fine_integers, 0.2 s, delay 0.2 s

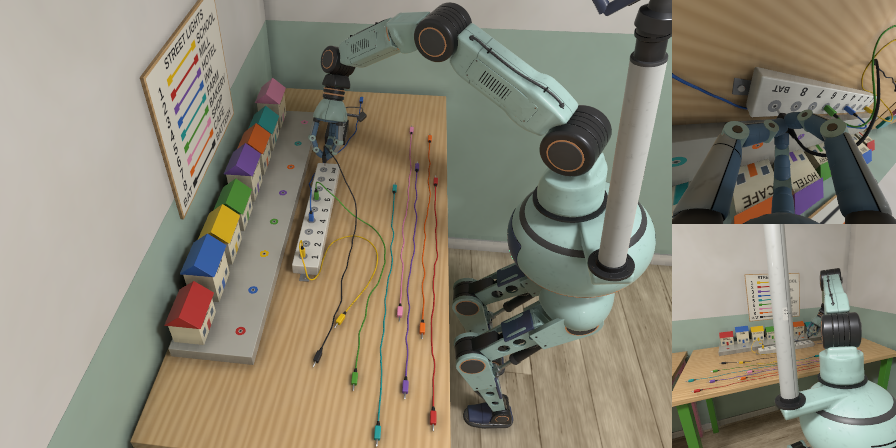R 550 -182 838, 10 52 -85, 15 84 53, 1, tips 0 -4 142, 11 3 144, -10 2 144. Base. Camera 329 1078 1790, 11 -71 -69, -99 -13 -2
54986,-18201,83780,2628,29607,8411,83,0,-374,14161,1092,278,14410,-994,244,14445,0,0,0

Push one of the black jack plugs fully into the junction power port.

55276,-17897,82915,2617,29605,8345,2832,0,527,13661,-2811,-918,10811,3001,-973,10742,6,0,0
